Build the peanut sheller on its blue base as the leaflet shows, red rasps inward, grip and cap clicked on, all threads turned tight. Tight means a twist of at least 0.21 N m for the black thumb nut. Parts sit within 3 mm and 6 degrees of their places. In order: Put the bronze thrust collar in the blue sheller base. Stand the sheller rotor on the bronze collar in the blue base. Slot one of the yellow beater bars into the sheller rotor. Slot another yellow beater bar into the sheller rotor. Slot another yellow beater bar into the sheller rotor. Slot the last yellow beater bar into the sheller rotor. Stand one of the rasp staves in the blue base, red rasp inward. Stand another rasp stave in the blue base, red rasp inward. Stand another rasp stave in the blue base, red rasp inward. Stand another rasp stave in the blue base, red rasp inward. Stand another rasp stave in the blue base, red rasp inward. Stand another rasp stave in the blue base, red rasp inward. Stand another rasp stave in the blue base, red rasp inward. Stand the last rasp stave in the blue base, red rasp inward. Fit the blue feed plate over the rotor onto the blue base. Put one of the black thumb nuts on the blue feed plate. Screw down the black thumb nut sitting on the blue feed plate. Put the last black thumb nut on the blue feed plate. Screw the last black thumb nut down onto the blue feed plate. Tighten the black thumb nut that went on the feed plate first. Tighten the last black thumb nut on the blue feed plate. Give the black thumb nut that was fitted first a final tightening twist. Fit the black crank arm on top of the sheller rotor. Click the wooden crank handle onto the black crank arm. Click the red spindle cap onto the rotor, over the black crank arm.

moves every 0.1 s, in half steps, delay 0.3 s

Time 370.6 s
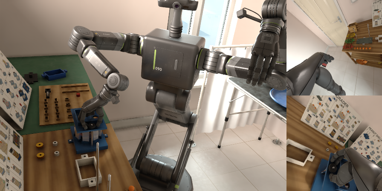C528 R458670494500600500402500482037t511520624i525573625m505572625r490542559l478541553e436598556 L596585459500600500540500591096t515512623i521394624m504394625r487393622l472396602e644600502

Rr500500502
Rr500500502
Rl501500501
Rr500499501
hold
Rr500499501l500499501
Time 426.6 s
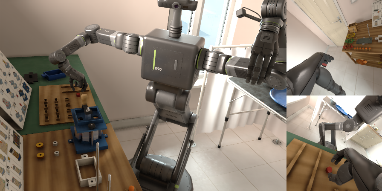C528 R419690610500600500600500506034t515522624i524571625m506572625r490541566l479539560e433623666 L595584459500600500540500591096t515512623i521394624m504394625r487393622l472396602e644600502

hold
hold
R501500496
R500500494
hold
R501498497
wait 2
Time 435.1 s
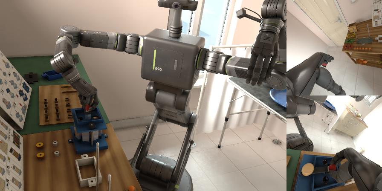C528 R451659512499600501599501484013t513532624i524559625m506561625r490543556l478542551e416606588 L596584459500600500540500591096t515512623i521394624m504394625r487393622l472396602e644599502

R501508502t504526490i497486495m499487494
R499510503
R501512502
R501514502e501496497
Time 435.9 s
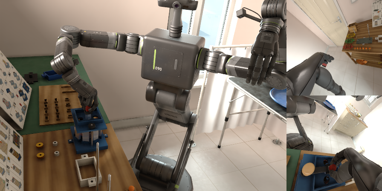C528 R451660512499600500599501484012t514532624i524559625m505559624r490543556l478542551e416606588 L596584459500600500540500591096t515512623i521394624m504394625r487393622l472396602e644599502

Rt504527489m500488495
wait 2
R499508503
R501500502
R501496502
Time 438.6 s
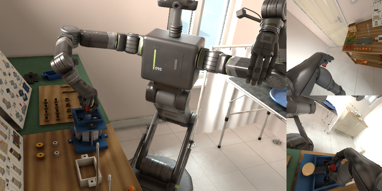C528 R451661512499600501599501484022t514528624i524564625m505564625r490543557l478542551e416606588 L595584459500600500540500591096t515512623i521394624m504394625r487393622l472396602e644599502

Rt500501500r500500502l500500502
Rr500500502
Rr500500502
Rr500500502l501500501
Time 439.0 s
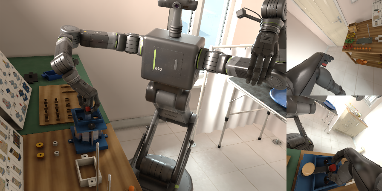C528 R451661512499600501599501484030t515524624i524569625m506569625r490540563l478540557e416606588 L596584459500600500540500591096t515512623i521394624m504394625r487393622l472396602e644599502

Rr500500502
R501486502
R501466502l500499501
R503450508
R506446517
R511448526t500494500i500506500m500506500
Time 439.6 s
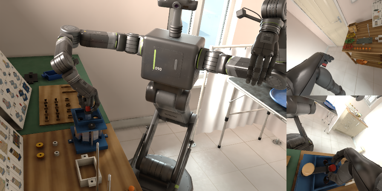C528 R452659512499600501599501484030t515524624i524569625m506569625r490540566l479540559e416606588 L595584459500600500540500591096t515512623i521394624m504394625r487393622l472396602e644599502

R514450529t500488500i500512500m500512500e498478524
R515452531t500486500i500514500m500514500e498474526
R515454533e498482524
R514454535e497490522
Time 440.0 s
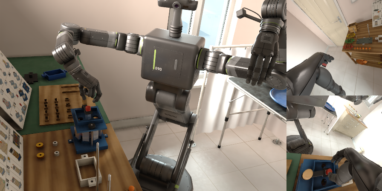C528 R453649515499600500599501484035t515522624i524572625m506572625r490540566l478539559e416603590 L596584459500600500540500591096t515512623i521394624m504394625r487393622l472396602e644599502

R514456535e498488524
R516462535t500499500
R517470537
R514480529
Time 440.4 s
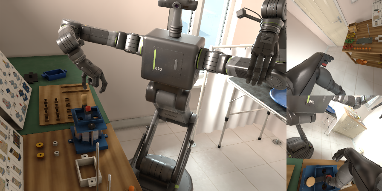C528 R456640522499600500599501484059t515510624i524584625m506584625r490540566l478539559e415599595 L596584459500600500540500591096t515512623i521394624m504394625r487393622l472396602e644599502

R508490516
hold
hold
hold
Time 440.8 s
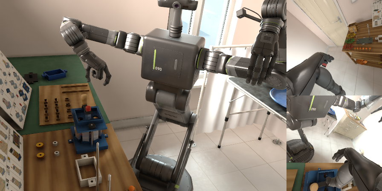C528 R459634528499600500599501484060t515509624i524584625m506584625r490540566l478539559e414597600 L596584459500600500540500591096t515512623i521394624m504394625r487393622l472396602e644599502

hold
hold
hold
hold
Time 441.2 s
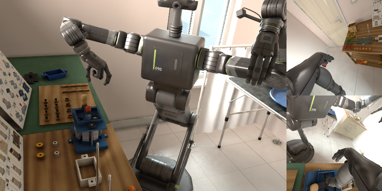C528 R459634528499600501599501484060t515509624i524584625m506584625r490540566l478539559e414597601 L596584459500600500540500591096t515512623i521394624m504394625r487393622l472396602e644599502

hold
hold
hold
hold
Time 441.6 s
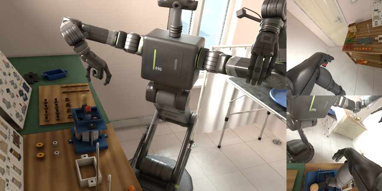C528 R459634528499600501599501484060t515509624i524584625m506584625r490540566l478539559e414597601 L596584459500600500540500591096t515512623i521394624m504394625r487393622l472396602e644599502

hold
hold
hold
hold
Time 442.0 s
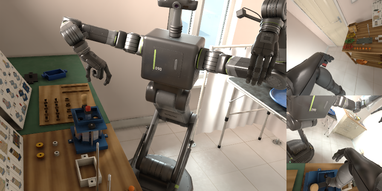C528 R459634528499600501599501484060t515509624i524584625m506584625r490540566l478539559e414597601 L596584459500600500540500591096t515512623i521394624m504394625r487393622l472396602e644599502

done
